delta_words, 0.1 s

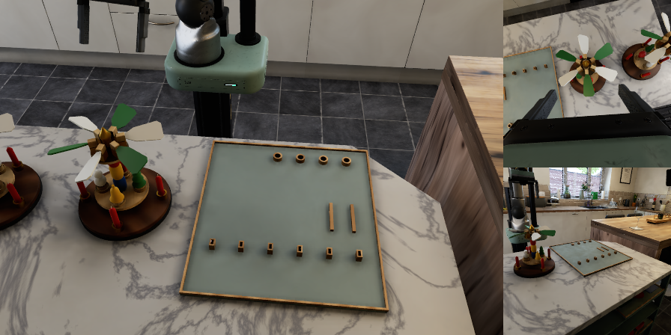R -276 462 794, -13 87 -48, -97 -2 23, 110. Base. Camera 1699, 0 72 70, 100 0 0

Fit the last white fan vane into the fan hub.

done
